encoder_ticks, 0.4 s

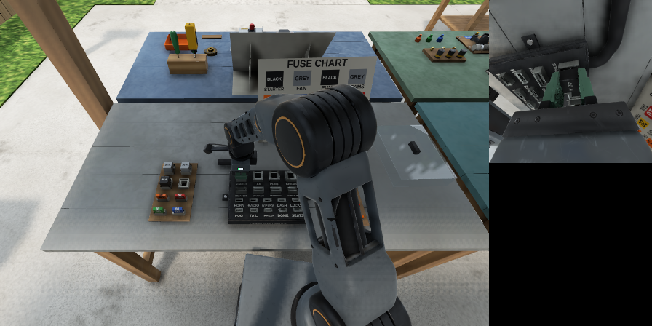R joints -33 34 106 0 40 -65, 437 247 69, 1 1 -100, 99 13 1, 27. Torso joints 534. Base. Head 8 54. Camera 12 176 703, 59 8 -81, 14 -99 0
1670,2430,3254,2049,2501,1313,27,534,0,0,2048,2139,2660

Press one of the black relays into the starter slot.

1671,2465,3250,2050,2473,1311,0,534,0,0,2048,2137,2660
